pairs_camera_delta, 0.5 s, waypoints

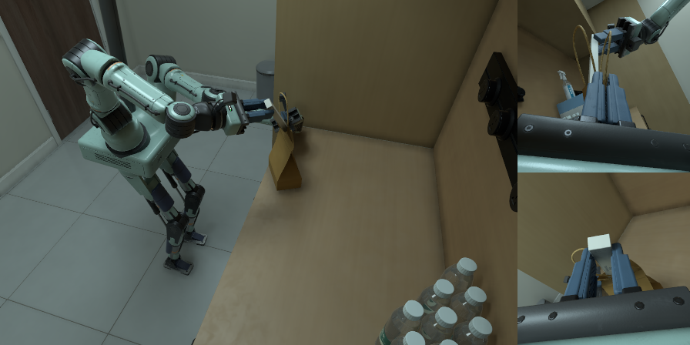R 18 -161 884, 87 -19 45, 36 88 -32, 22. L 65 -167 1065, -29 7 -95, -86 41 29, 6. Camera 801, 0 -73 -68

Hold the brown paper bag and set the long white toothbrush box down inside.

R: position x=+4 y=+3 z=+4 rotation rx=-1.0 ry=-0.8 rz=-0.8 grip=-5 | L: position x=+0 y=+0 z=+0 rotation rx=+0.0 ry=+0.2 rz=+0.0 grip=-6
